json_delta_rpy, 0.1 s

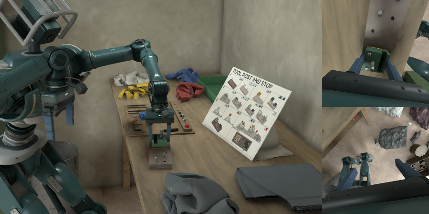R 290 -331 1059, 0 0 -100, 0 -100 0, 110. L 466 136 852, 0 0 -100, -96 -28 0, 58. Base. Camera 857 -1369 1519, -24 92 -32, 97 25 0

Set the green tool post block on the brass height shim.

{"left": {"position": {"x": 0.0, "y": 0.0, "z": -0.9}, "grip": 0.43}}
